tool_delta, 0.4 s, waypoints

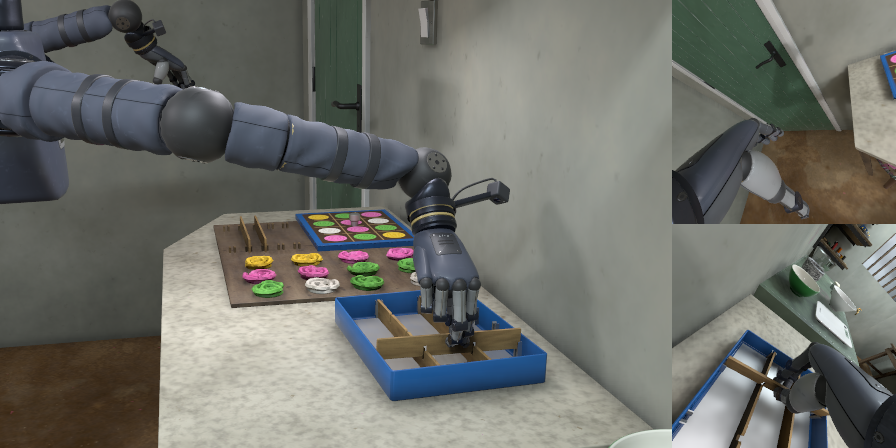R 155 388 962, 0 100 -3, 19 -3 -98, 0, tips 15 38 124, 24 52 126, 5 53 124, -10 43 56, -22 42 51. L -390 171 1908, 0 100 0, -68 0 -73, 96, tips 15 12 123, 21 -106 124, 4 -106 125, -13 -107 122, -28 -104 102. Base. Camera 436, 0 24 97, 100 0 0

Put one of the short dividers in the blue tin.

R500500519t504517494i497490496m500493496r500500500l501499501 L500500500501500501500 B500500501
